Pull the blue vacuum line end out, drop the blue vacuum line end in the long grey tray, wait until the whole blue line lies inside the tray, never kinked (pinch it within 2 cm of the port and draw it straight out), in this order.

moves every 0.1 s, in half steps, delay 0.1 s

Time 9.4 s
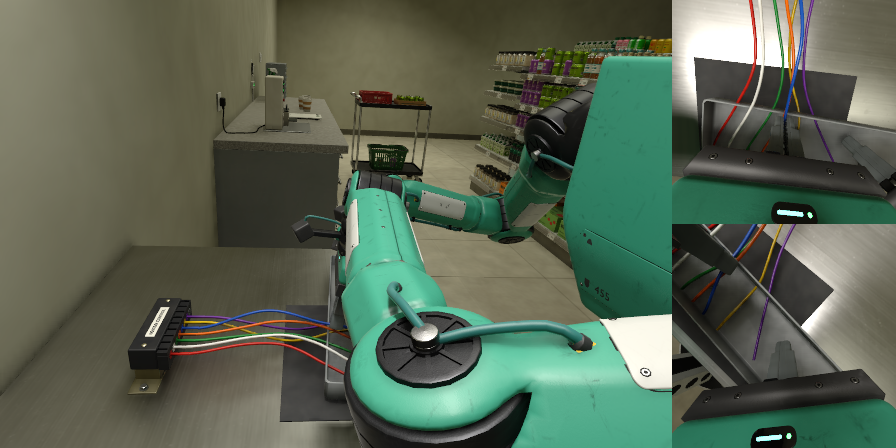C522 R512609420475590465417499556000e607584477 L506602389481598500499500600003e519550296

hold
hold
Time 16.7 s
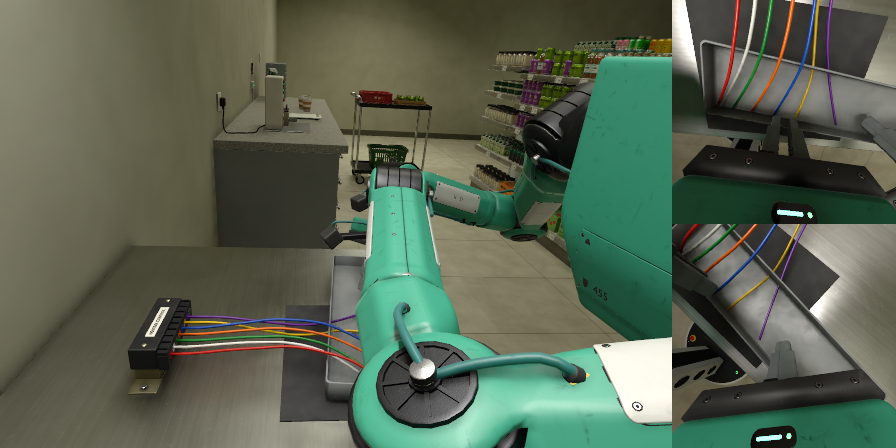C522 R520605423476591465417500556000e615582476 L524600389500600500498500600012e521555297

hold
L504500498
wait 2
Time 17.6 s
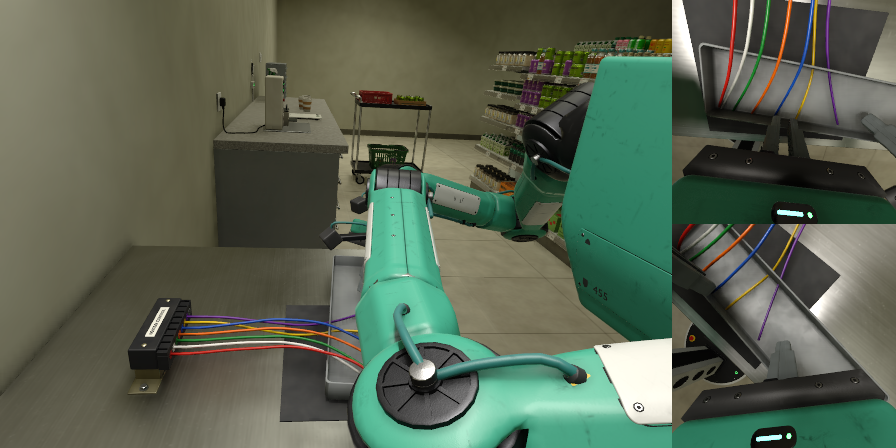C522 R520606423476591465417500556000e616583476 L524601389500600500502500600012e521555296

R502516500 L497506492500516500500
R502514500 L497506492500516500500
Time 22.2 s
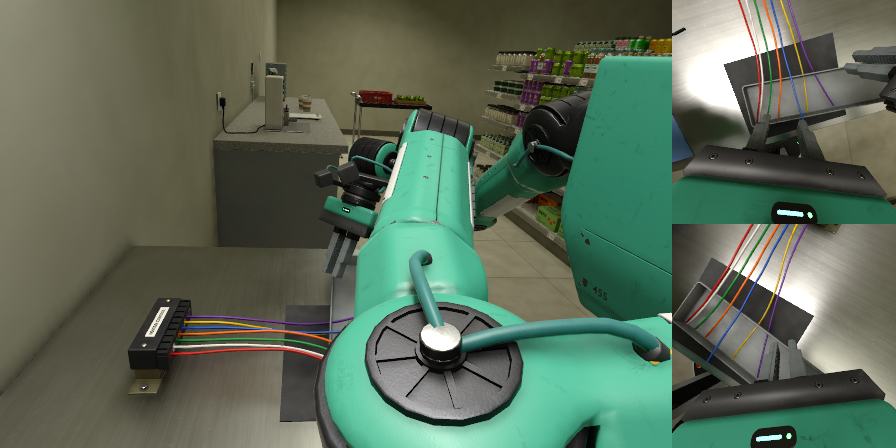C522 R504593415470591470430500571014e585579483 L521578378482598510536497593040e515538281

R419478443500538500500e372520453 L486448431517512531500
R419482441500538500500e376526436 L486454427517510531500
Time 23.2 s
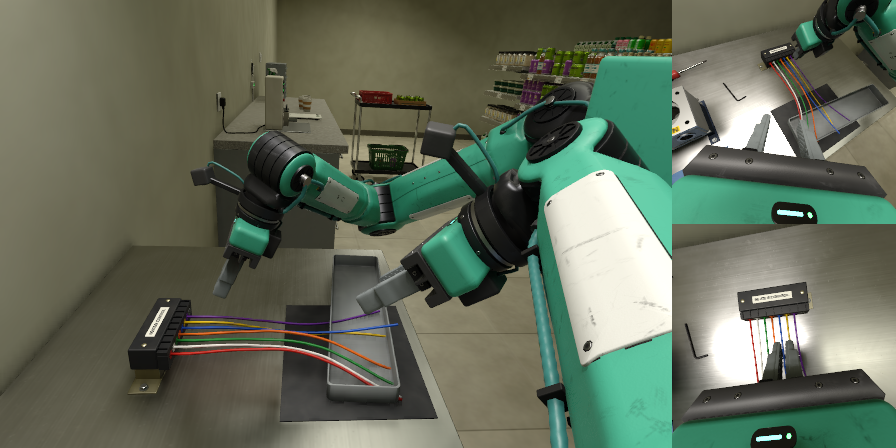C522 R462587387458591496489500599006e528576458 L514559344440570540555499584040e526534231

R481514490
R492508497
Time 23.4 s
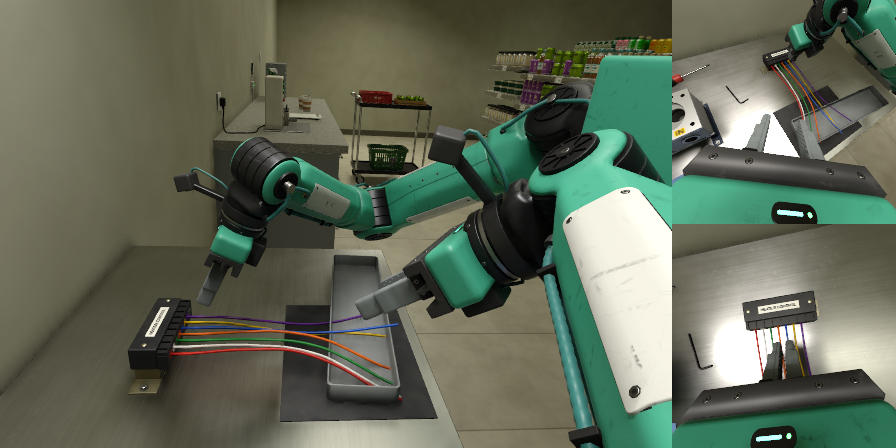C522 R457588384458591496491500600006e526577455 L513559341439567542556500583040e527534229

hold
hold
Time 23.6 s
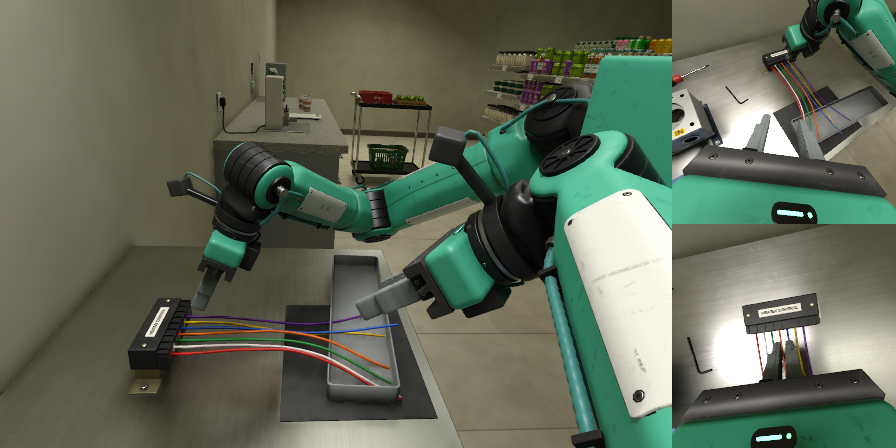C522 R455590383458591497492500600006e526578454 L513559341438567542556500583040e527534229

hold
hold
hold
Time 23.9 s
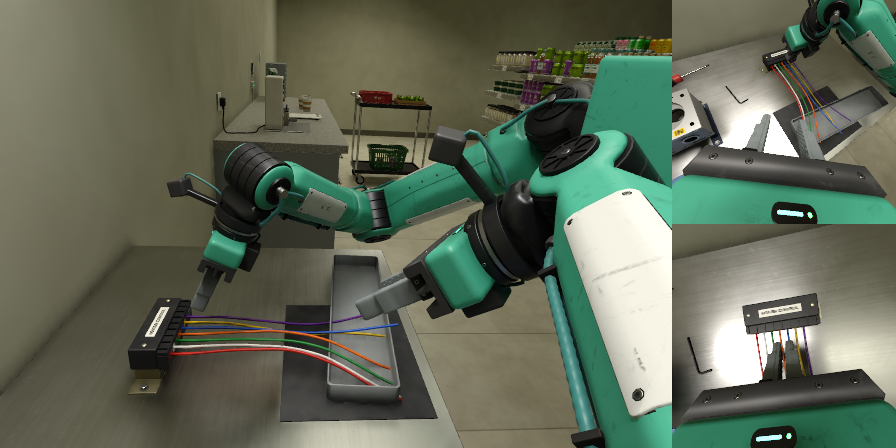C522 R455590383458591496492500600006e526578454 L513559341439567542556500583040e527534229

R504496500
hold
hold
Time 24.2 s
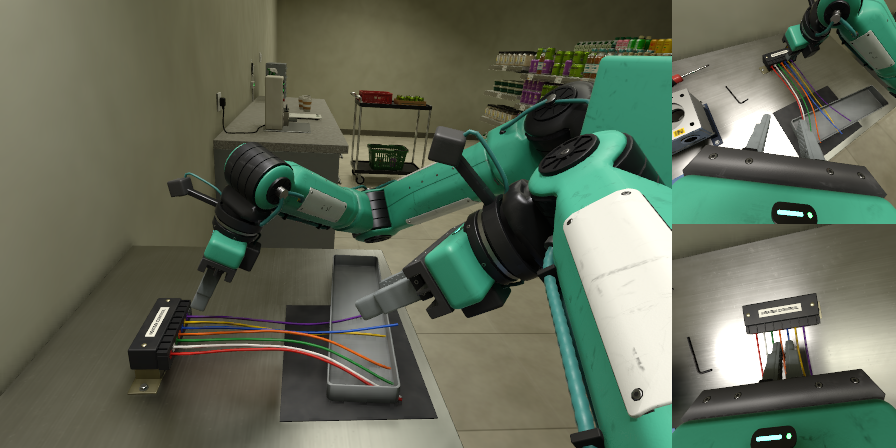C522 R455590383458591496492500600006e526578454 L513559341439567542556500583040e527534229

hold
R498516504
R495534506500502502500
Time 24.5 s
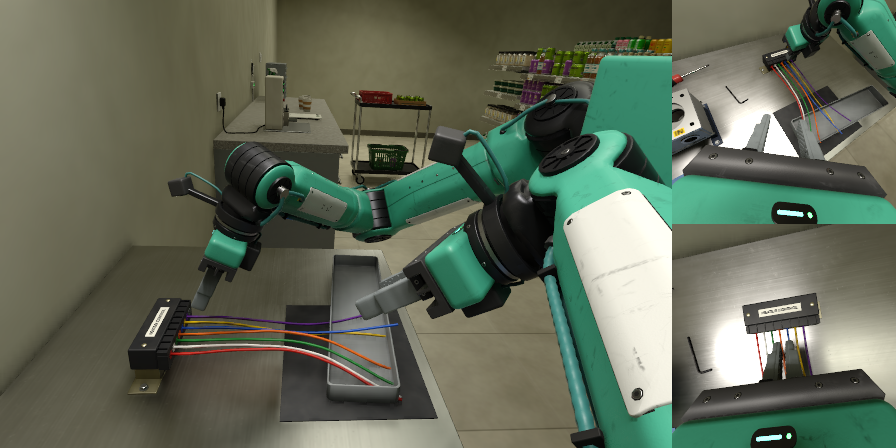C522 R455590383458591496492500600006e526578454 L513559341439567542556500583040e527534229

R493538507
R492528503500502500500
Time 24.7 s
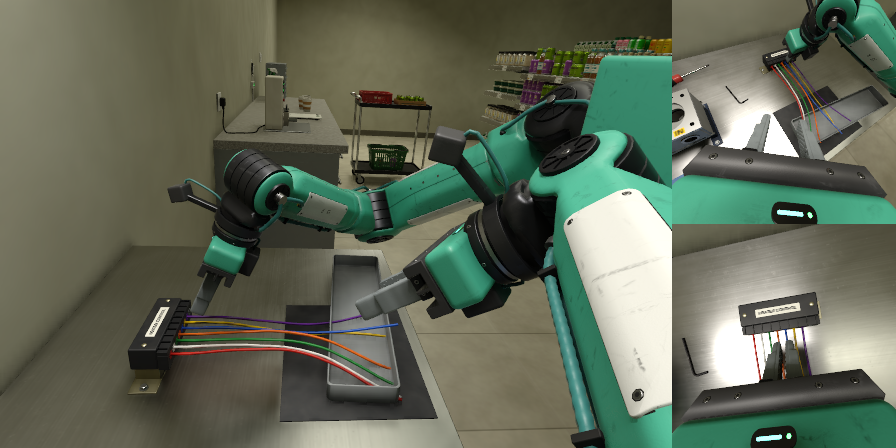C522 R454592384458591496492500600006e528579455 L513559341439567542556500583040e527534229

R496516502
hold
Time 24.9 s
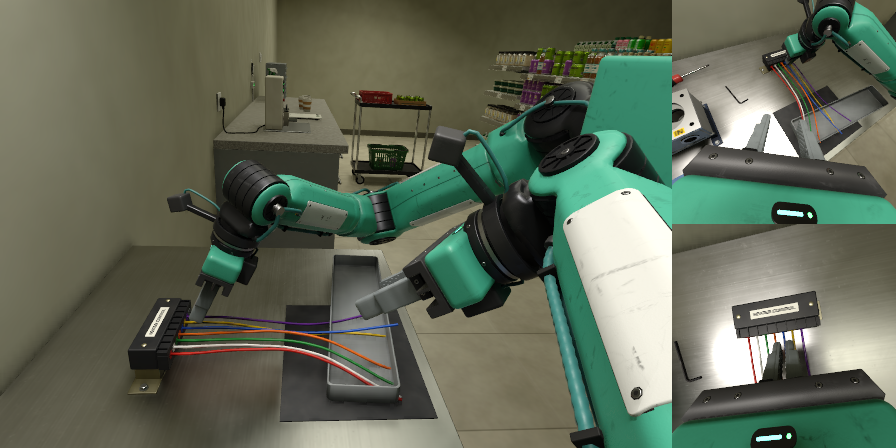C522 R453597384458591497493500600006e528580455 L513559341439567542556500583040e527534229

hold
hold
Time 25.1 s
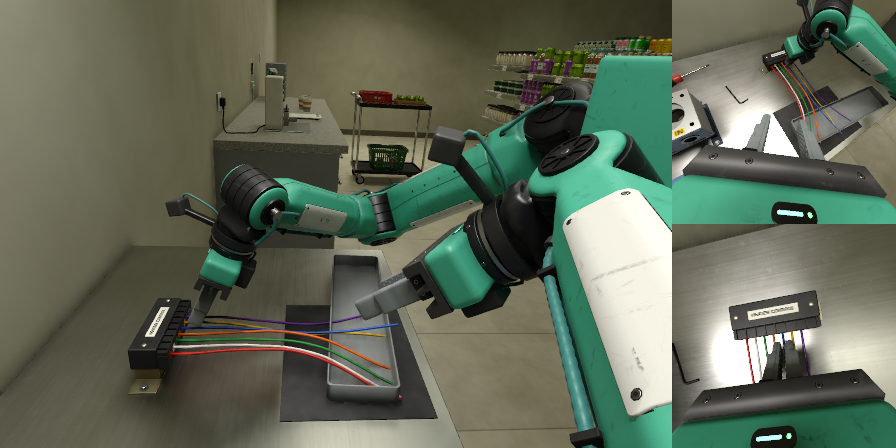C522 R453598384458591497493500600006e529580455 L513559341439567542556500583040e527534229

R498504498
R494510499
R494516499
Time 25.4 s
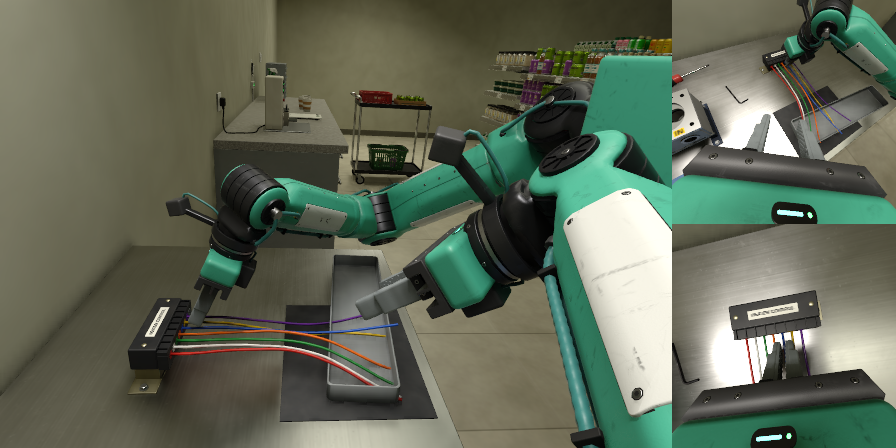C522 R452598384458591497493500600006e529580455 L513559341439567542556500583040e527534229

R494514499
R494514499
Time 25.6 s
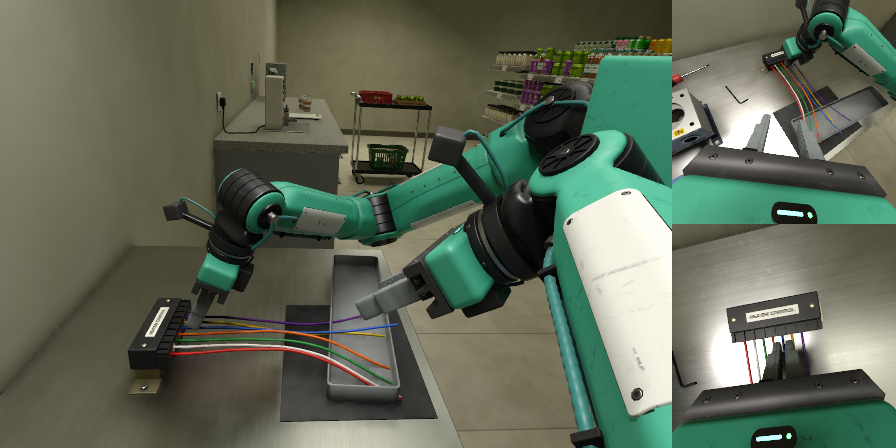C522 R451600385458591497493500600006e529580455 L513559341439567542556500583040e527534229

R492518499
hold
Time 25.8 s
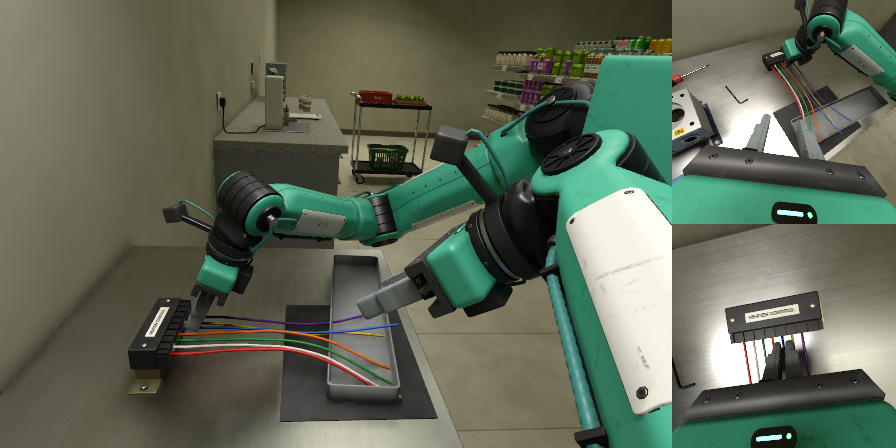C522 R451600384458591497493500600006e529580455 L514559341438567542556500583040e527534229

R492518499
hold
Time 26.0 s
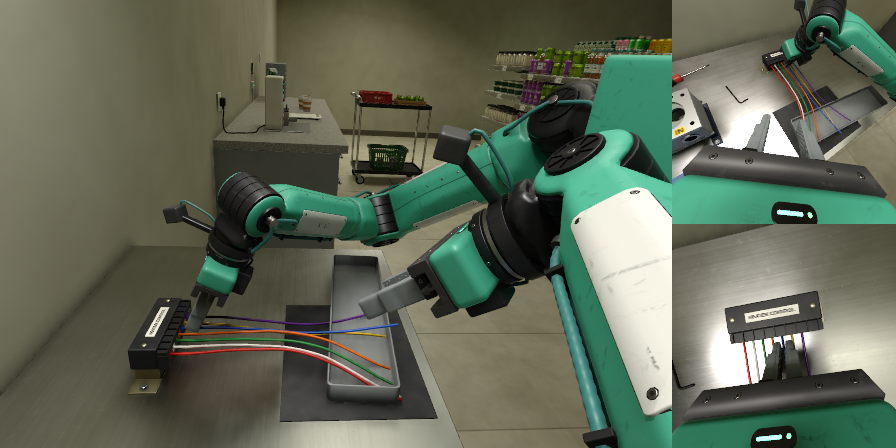C522 R451600384458591497493500600006e529580454 L514559341438567542556500583040e527534229

hold
R496506498
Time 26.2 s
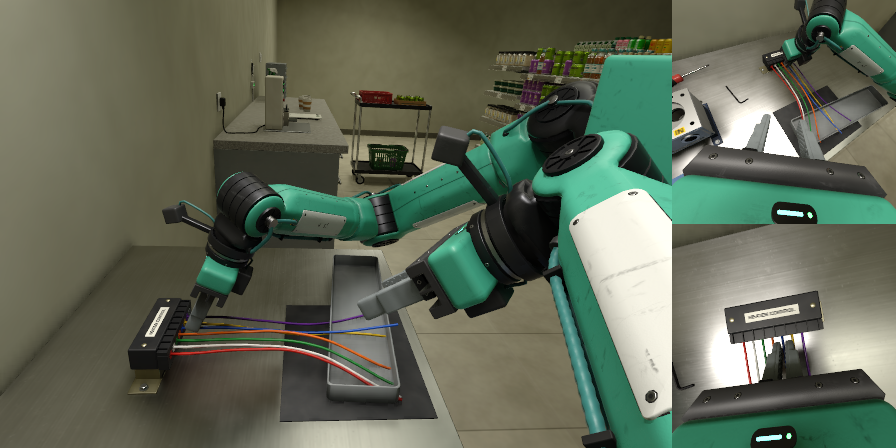C522 R451601384458591498493500600006e529580454 L514559341438567542556500583040e527534228

R500498498
R504490500
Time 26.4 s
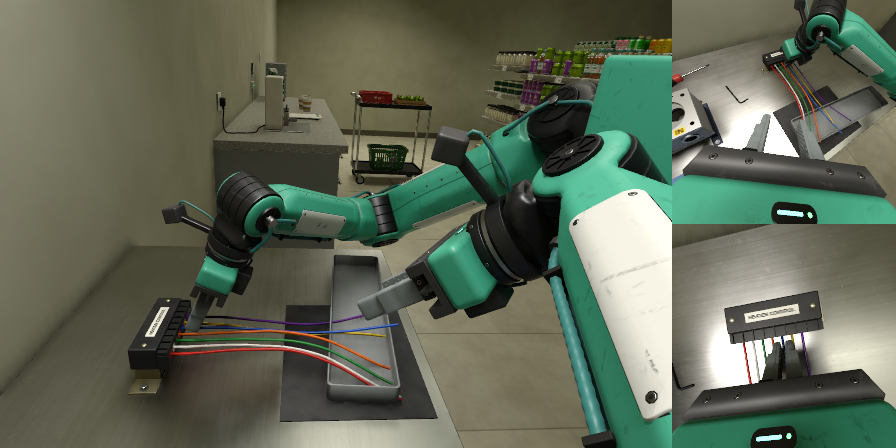C522 R451600384458591498494499600006e528580454 L514559341438567542556500583040e527535228

R508484499
R510484499
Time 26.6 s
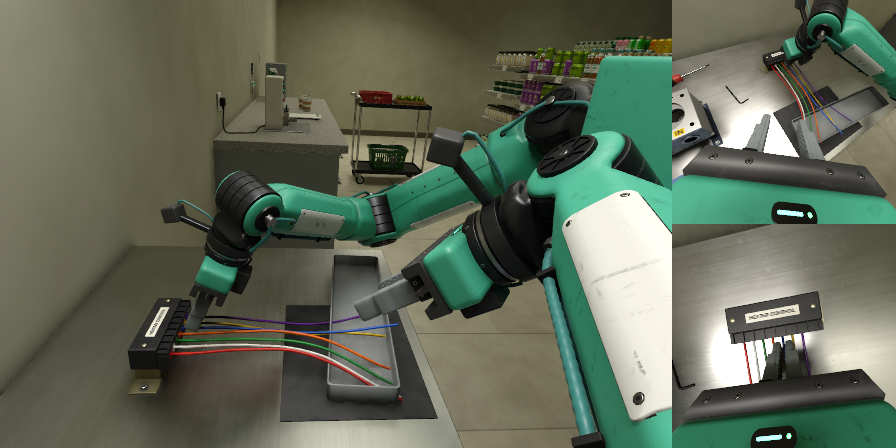C522 R451600384459591498493500600006e528580454 L513559341439567542556500583040e527535228

hold
hold
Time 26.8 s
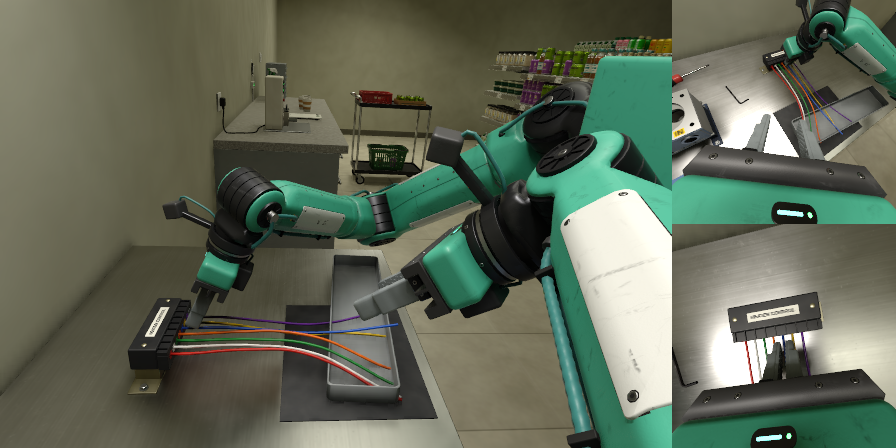C522 R452599384458591497493500600006e528580455 L513559341439567542556500583040e527534229

hold
hold
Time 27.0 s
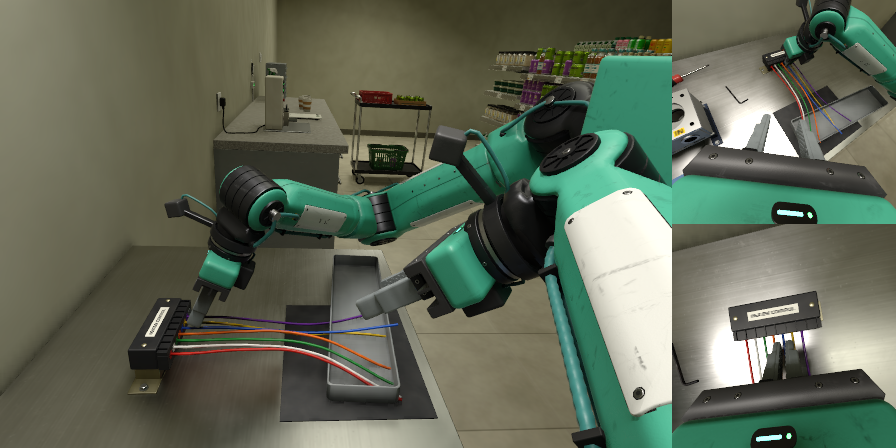C522 R452598384458591497493500600006e529580455 L513559341438567542556500583040e527534229

R502498498500500500504
hold
R502496500500500500497
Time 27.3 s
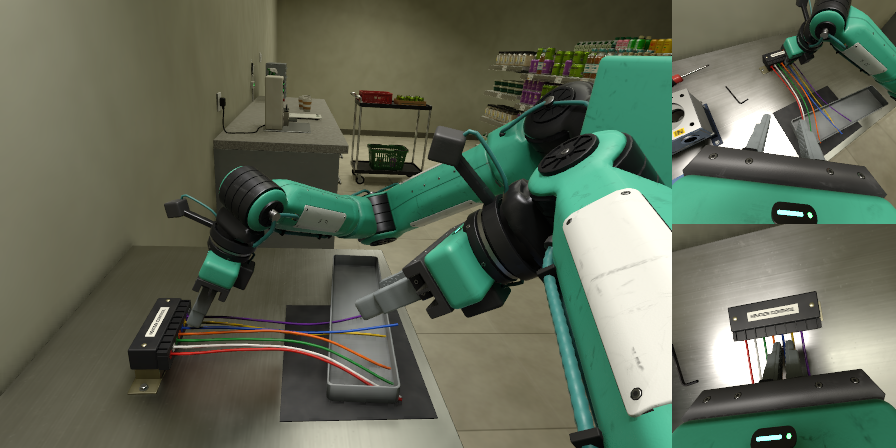C522 R452598384458591497493500600010e529580455 L513559341439567542556500583040e527534229

R502498500
hold
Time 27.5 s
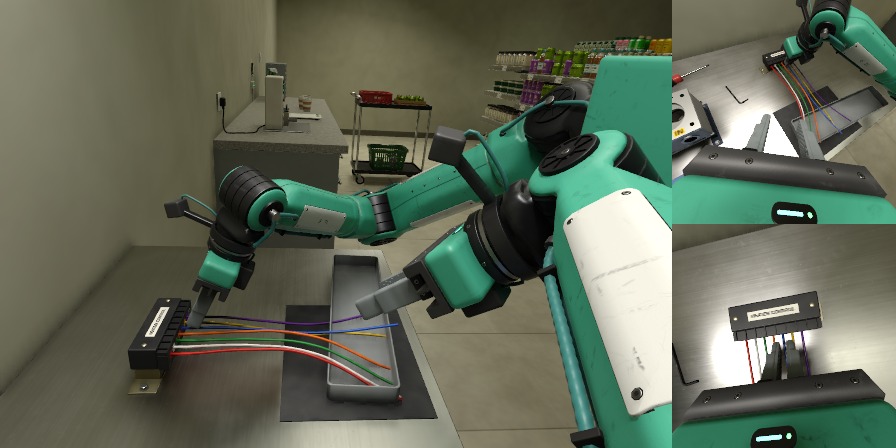C522 R452598384458591497493500600004e529580455 L513559341439567542556500583040e527534229

hold
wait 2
R500502498
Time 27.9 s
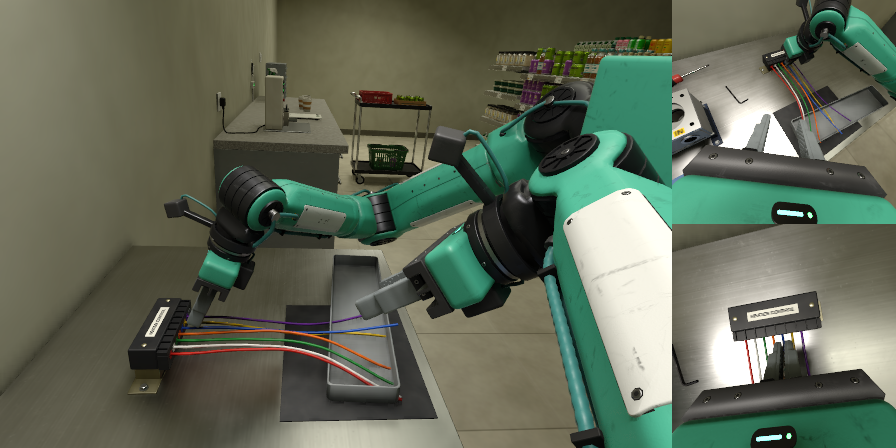C522 R452598384458591497493500600004e529580455 L513559341439567542556500583040e527534229

R496508498
R494512497
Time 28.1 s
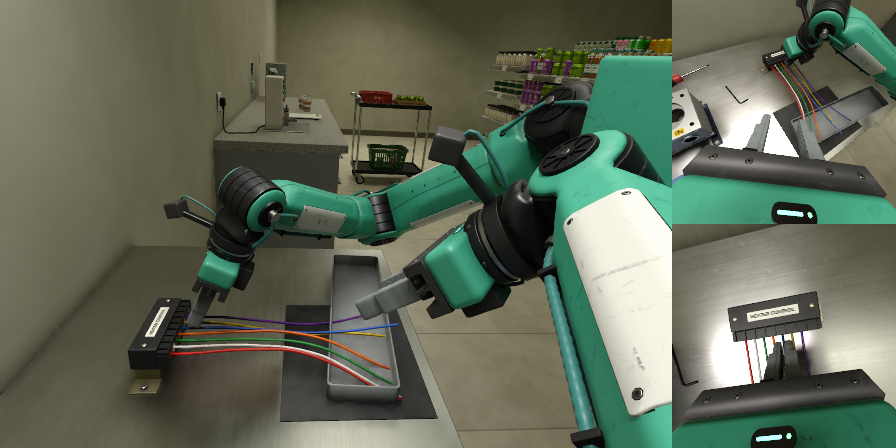C522 R452599384458591497493500600004e529580455 L513559341439567542556500583040e527534229

R496514496
R496512498
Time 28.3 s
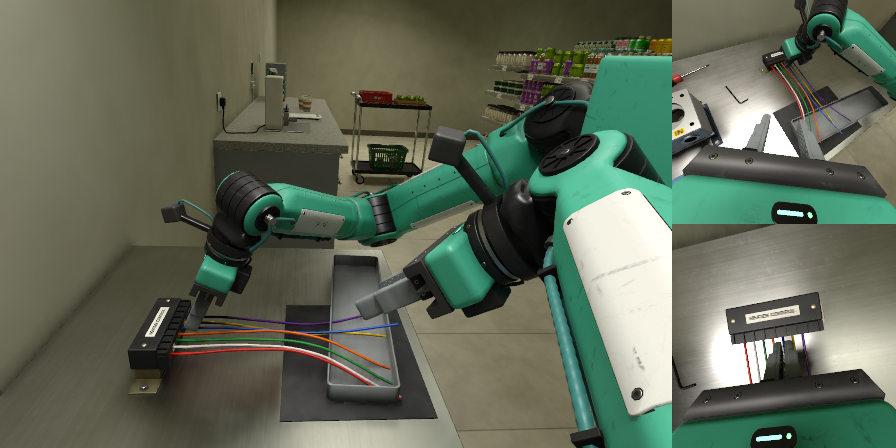C522 R451600384458591497493500600004e529580455 L513559341439567542556500583040e527534229

R496510498
R498506498
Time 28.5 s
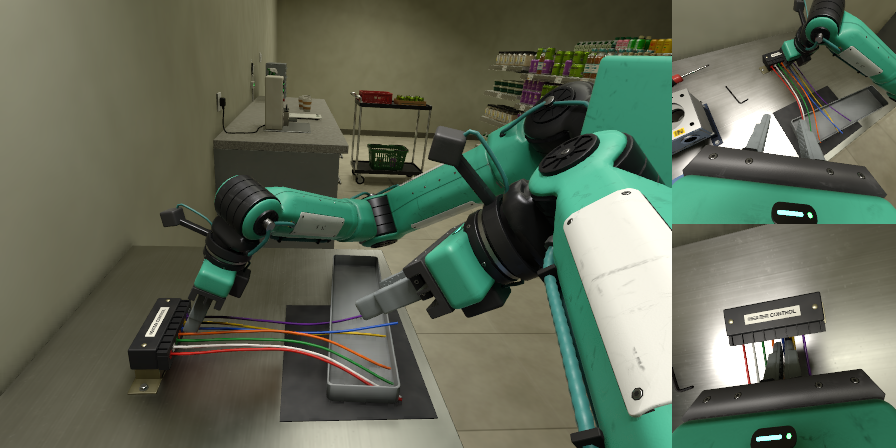C522 R450602384458591497493500600004e529581454 L513559341439567542556500583040e527534229

hold
hold
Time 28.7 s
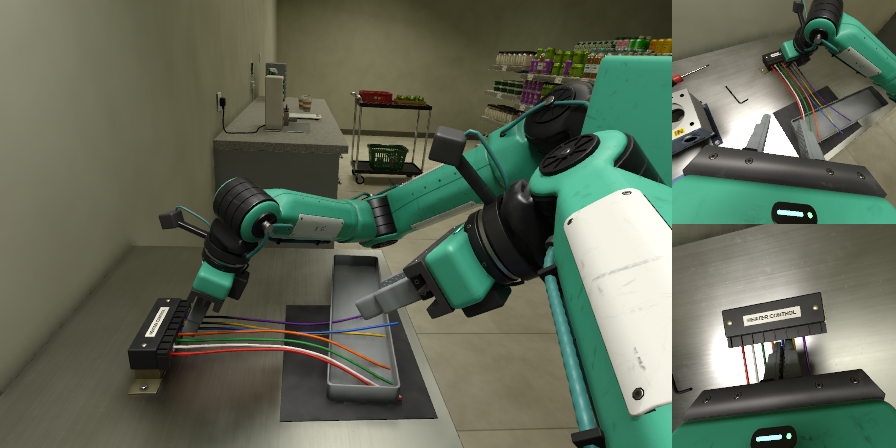C522 R450603384458591497493500600004e529581454 L513559341439567542556500583040e527534229

R502498500500500502495
hold
hold
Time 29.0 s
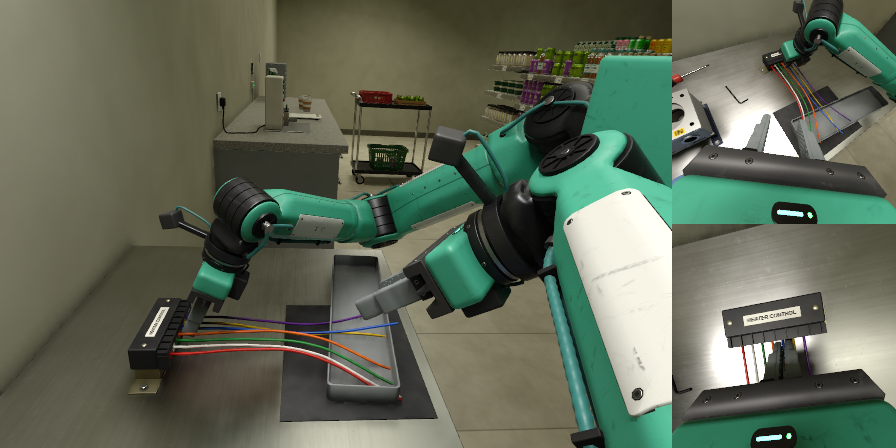C522 R450603384458591497493500600003e529581454 L513559341439567542556500583040e527534229

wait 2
R506498500
R512498499
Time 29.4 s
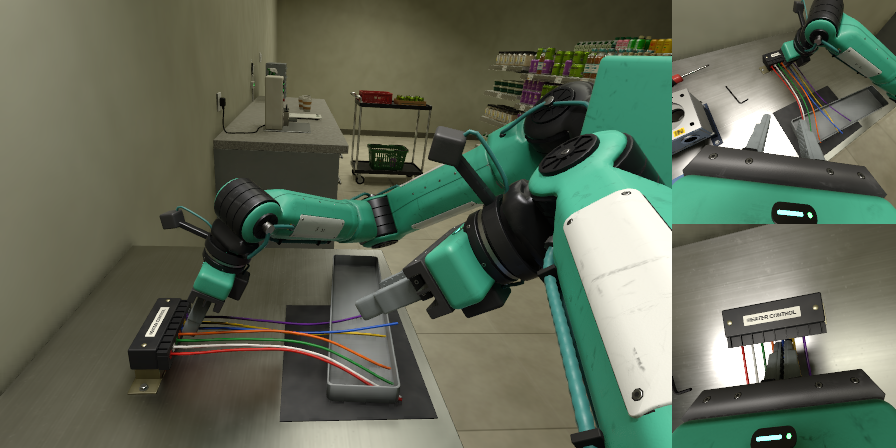C522 R450603384457590497493500600002e529581454 L513559341439567542556500583040e527534229

R516498499
R520498500
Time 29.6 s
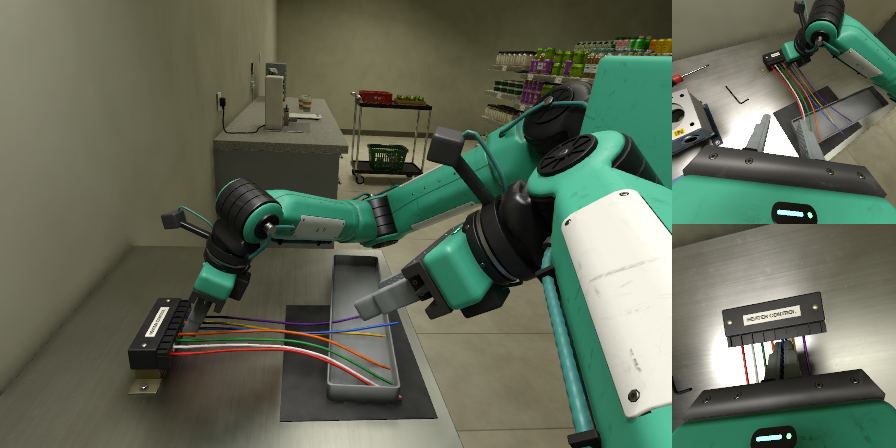C522 R450603384457590497493500600002e529581455 L513559341439567542556500583040e527534229

R522498500
R520498500
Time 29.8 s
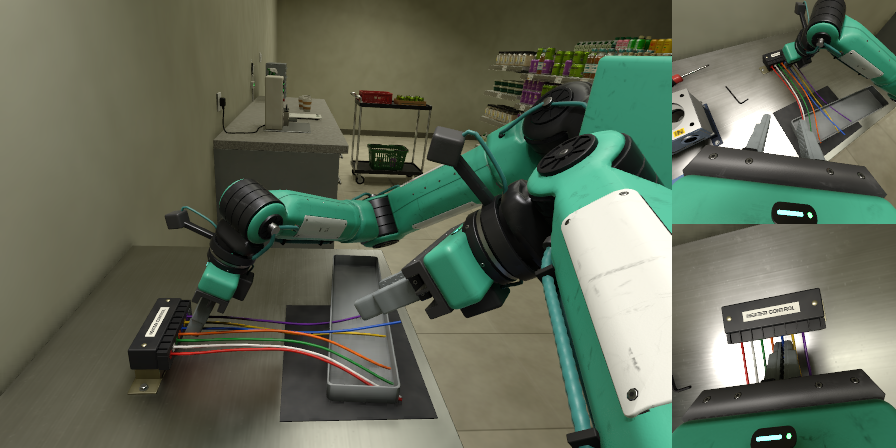C522 R451603384457590497493500600002e530581455 L513559341439567542556500583040e527534229

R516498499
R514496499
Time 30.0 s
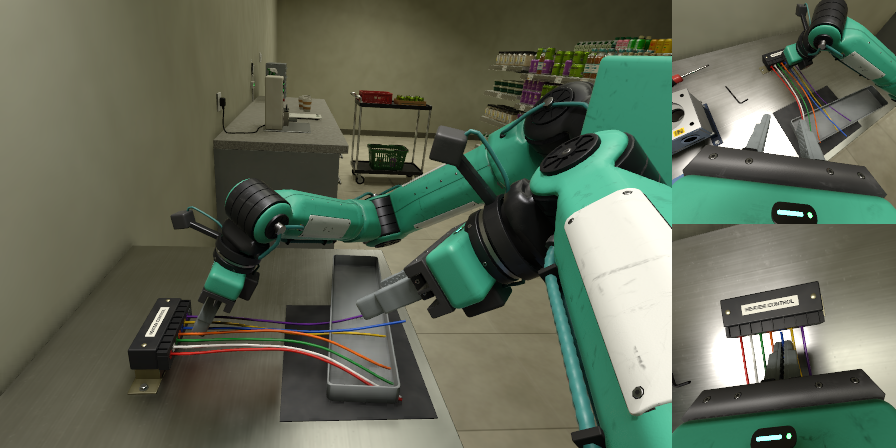C522 R454603385457590497493500600002e531581456 L513559341438567542556500583040e527534229

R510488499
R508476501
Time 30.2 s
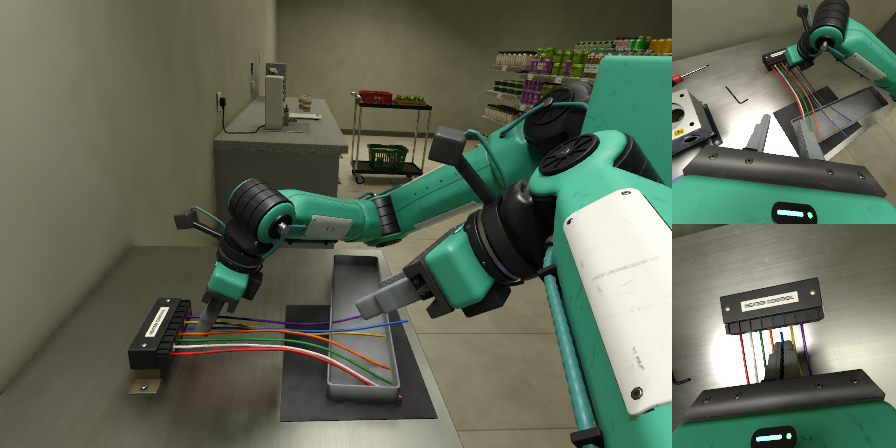C522 R455603385457590497493500600002e531581456 L513559341439567542556500583040e527534229

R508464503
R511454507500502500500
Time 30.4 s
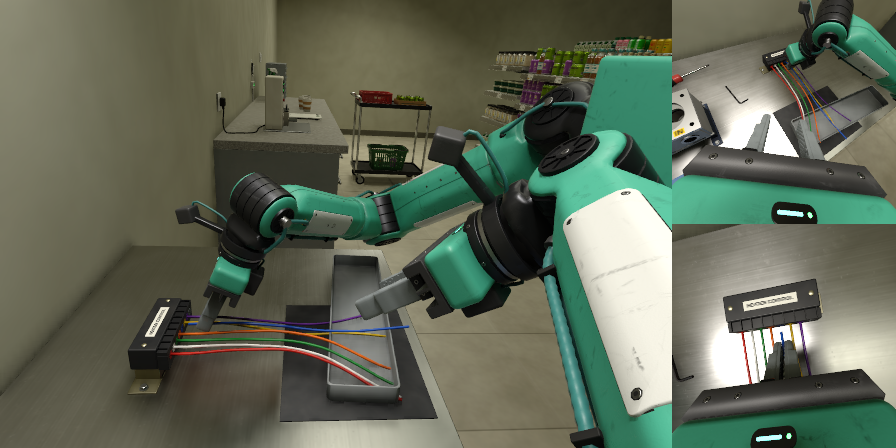C522 R456600385457590497493500600003e531581457 L513559341439567542556500583040e527534229

R517448513502508498500
R520448518502516498500e483466515
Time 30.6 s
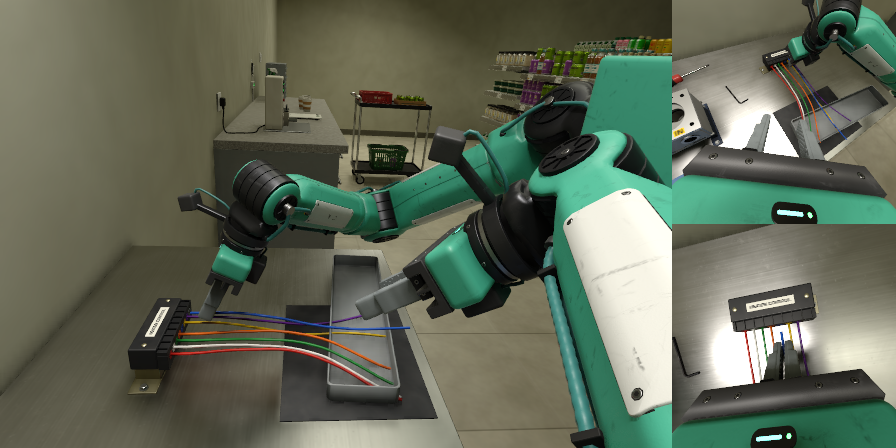C522 R457595386458590497494500600003e530579457 L513559341439567542556500583040e527534229

R520452518500516500500e486462519
R519462516500514500500e490466519
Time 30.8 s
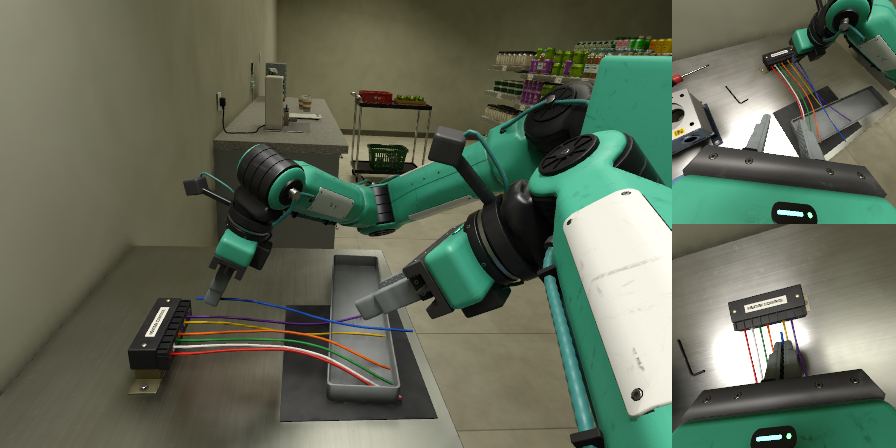C522 R459590388458591500501500600002e529576459 L513559341439567542556500583040e527534229

R515478509e493480511
hold
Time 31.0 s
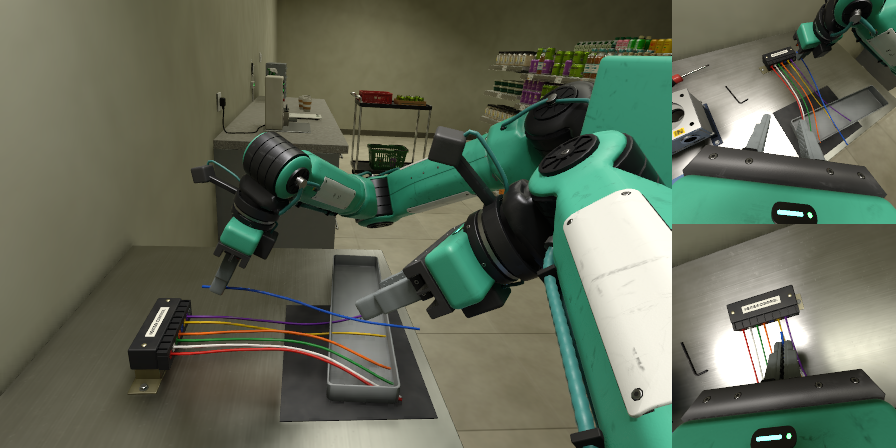C522 R460587389458591502504500600002e528572461 L513559341439567542556500583040e527534229

L502498498
hold
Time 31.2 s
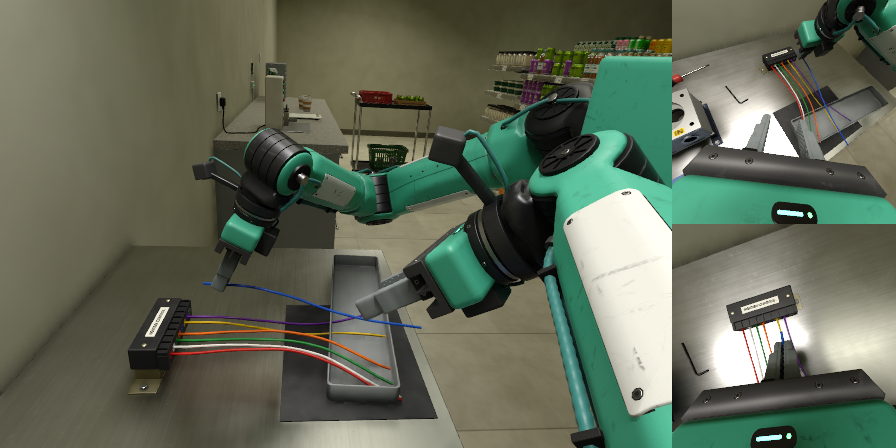C522 R460586390458591502505500600002e527571462 L513559341439567542556500583040e527534229

R504498500500502500500
R511494507500508500500e499486510
R521490516500514500500e502470524
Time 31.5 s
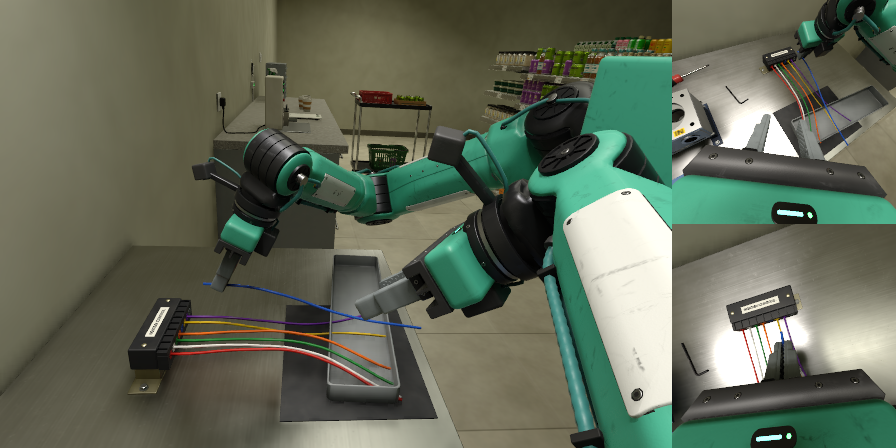C522 R461586390458591502506500600002e527571462 L513559341439567542556500583040e527534229

R530486526500522500500e505462532
R537486533500528500500e509464531
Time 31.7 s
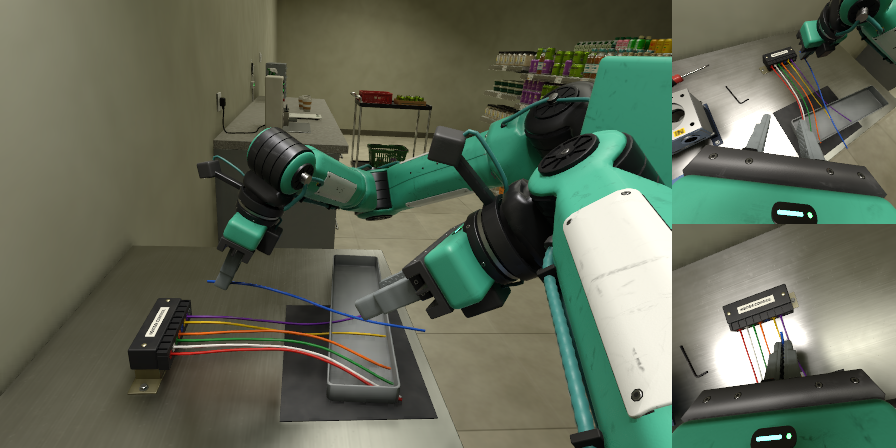C522 R462585391458591504510500599002e528568464 L513559341439567542556500583040e527534229

R543484539502532500500e511466531
R548482542502534500500e511458533
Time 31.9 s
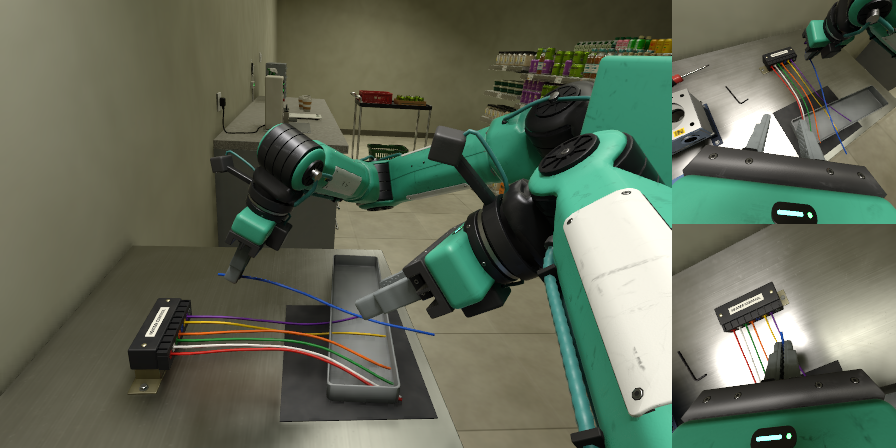C522 R466584395459591508520500598002e529564468 L513559341439567542556500583040e527534229

R550482546500536500500e515448539
R550484546500536498500e517452537
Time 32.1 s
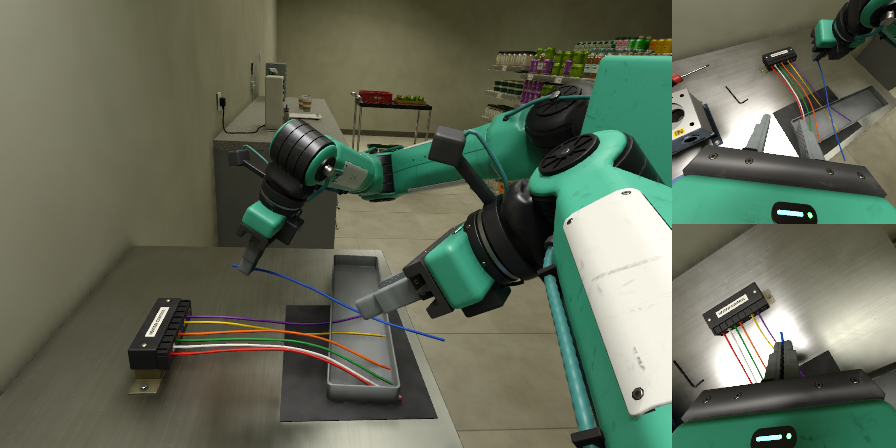C522 R469583398459590512529500596002e530560472 L513559341439567542556500583040e527534229

R550486546500536498500e517450531
R552488544502538498500e516460527
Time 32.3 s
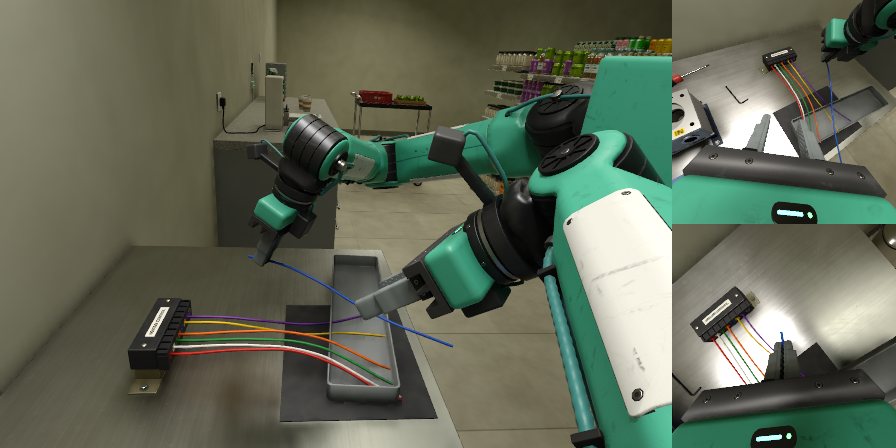C522 R474581403461590517542501591002e532554476 L513559341439567542556500583040e527534229

R552488546500538500500e524464528
R552490546500536500500e526462526
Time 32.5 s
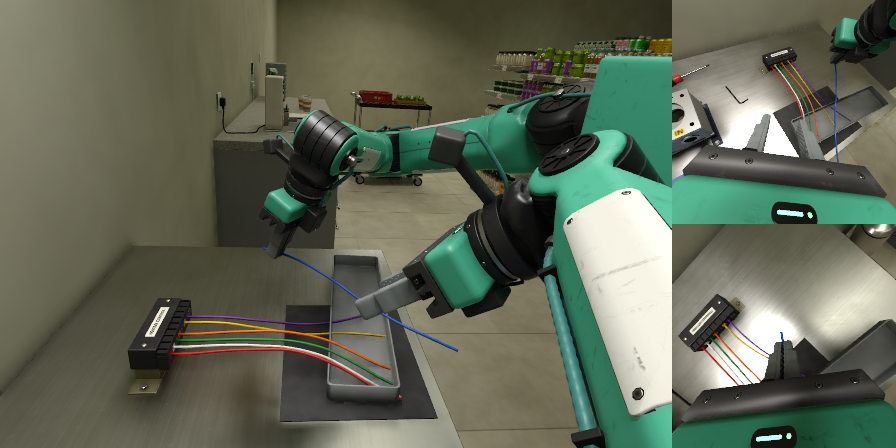C522 R481580409465591524556500583002e535550480 L513559341439567542556500583040e527534228

R552492546500536498500e528464526
R552494544500538498500
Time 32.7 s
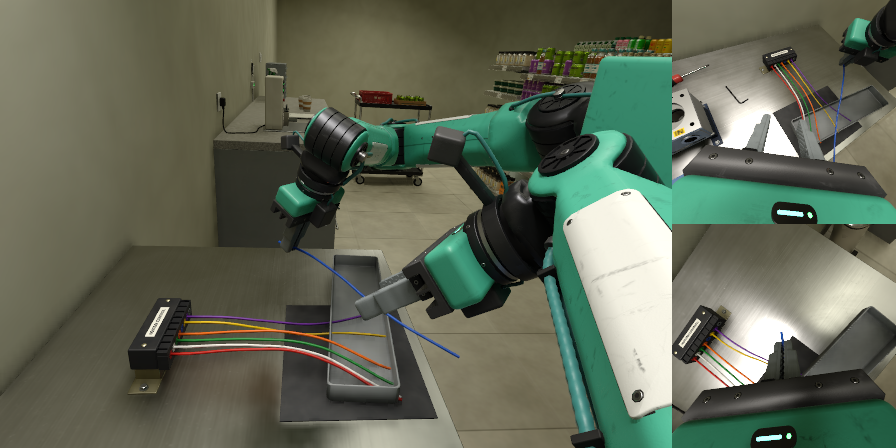C522 R486579414468591528567501574002e538546483 L513559341439567542556500583040e527534228

R554496544502538498500
R554498544502536500500
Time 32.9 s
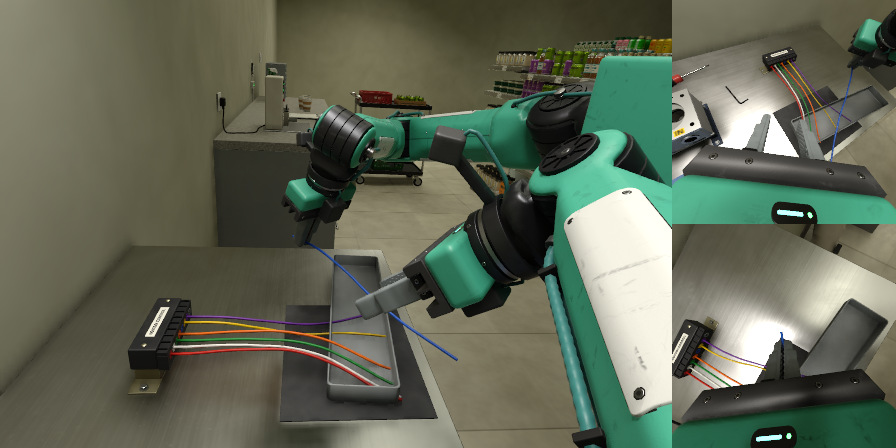C522 R490578418471591531574501567002e541542486 L513559341439567542556500583040e527534228

R554498546500536500500
R554498546500536500500
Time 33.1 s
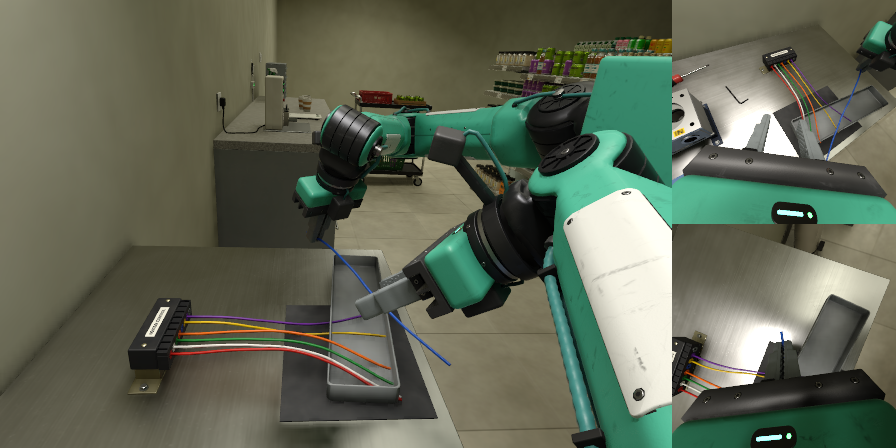C522 R495578423476591535582500557002e545540489 L513559341439567542556500583040e527534228

R556498546500538498500
R554498544500538498500
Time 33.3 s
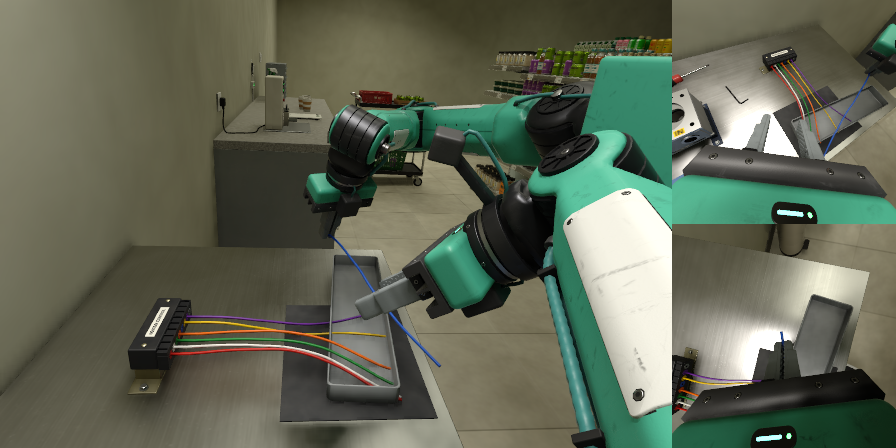C522 R502578429482591538591501542002e551536492 L513559341439567542556500583040e527534228

R554498544500536500500
R554498542500534500500
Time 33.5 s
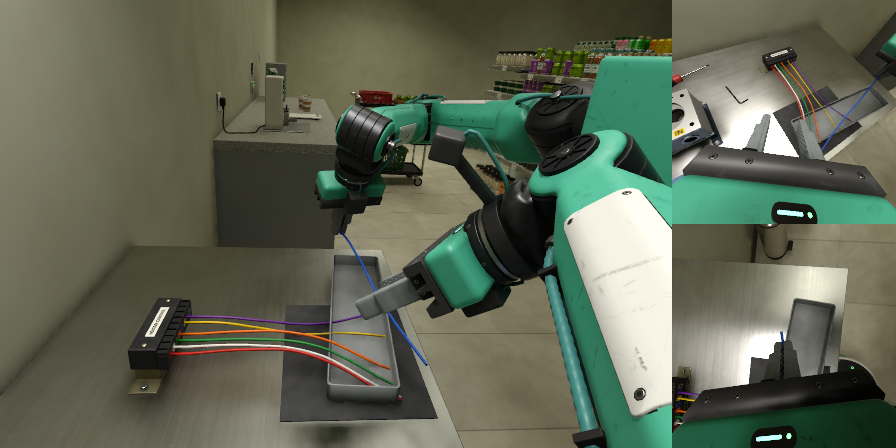C522 R508578434487591540596500529002e556532494 L513559341439567542556500583040e527534228

R549496538500532498500
R541498533500528498500
